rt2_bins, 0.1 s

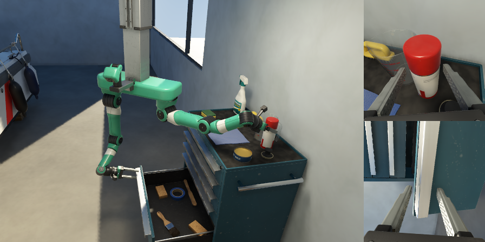R 46 -2 177, -57 78 -26, 16 -21 -97, 50. L -23 789 718, -77 43 -47, 49 87 0, 75. Base. Camera 1253 784 1325, -83 -32 -45, -38 92 6

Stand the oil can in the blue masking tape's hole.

0 135 128 129 129 125 123 96 126 130 127 128 128 128 16 128 128 128
